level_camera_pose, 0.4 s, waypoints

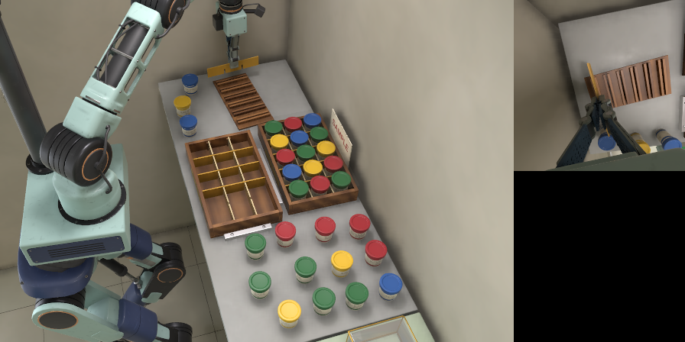R -72 1042 1352, 0 100 1, 37 1 -93, 2. Base. Camera 1130, 0 75 66, 100 0 0
R482761588500600501537501407002 B500500500

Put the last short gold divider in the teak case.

R484756551498600500535500406000
